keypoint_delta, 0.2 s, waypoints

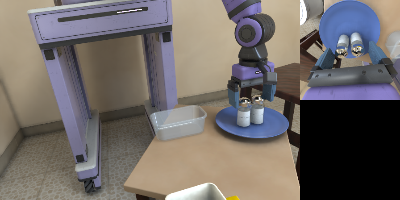R 256 289 596, 1 100 -1, -99 1 -17, 94. Camera 377, -5 40 92, 99 12 0

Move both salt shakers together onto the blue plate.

R500459500500500501500500501
